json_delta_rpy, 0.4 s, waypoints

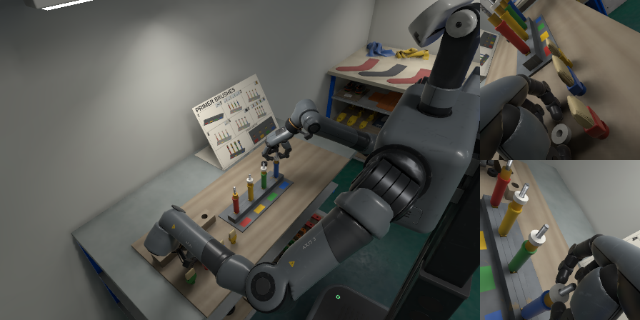R 495 -96 132, 1 0 -100, 82 57 0, 10, tips 17 27 108, 25 64 109, 6 44 65, -13 41 59. L 521 339 9, 0 -1 -100, 1 100 -1, 17, tips 17 -23 107, 26 -69 109, 6 -44 74, -13 -40 66. Camera 38 711 875, 48 -61 -63, -81 -58 -6

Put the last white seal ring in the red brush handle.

{"right": {"position": {"x": 1.1, "y": -2.3, "z": 20.4}, "rotation": {"roll": 0.0, "pitch": 0.0, "yaw": -0.3}, "grip": 0.19, "thumb": {"thumb_x": 0.0, "thumb_y": -5.1, "thumb_z": 0.0}, "index": {"index_x": 1.0, "index_y": 6.6, "index_z": -0.1}, "middle": {"middle_x": 0.0, "middle_y": -0.1, "middle_z": 7.1}, "ring": {"ring_x": 0.0, "ring_y": -1.0, "ring_z": 6.2}}, "left": {"position": {"x": -0.1, "y": -0.3, "z": -0.1}, "rotation": {"roll": 0.0, "pitch": -0.1, "yaw": 0.0}, "grip": 0.11, "thumb": {"thumb_x": -0.1, "thumb_y": -3.7, "thumb_z": 0.1}, "index": {"index_x": -0.3, "index_y": 7.9, "index_z": 0.1}, "middle": {"middle_x": 0.0, "middle_y": -0.1, "middle_z": 1.5}, "ring": {"ring_x": 0.0, "ring_y": 0.0, "ring_z": 1.1}}}
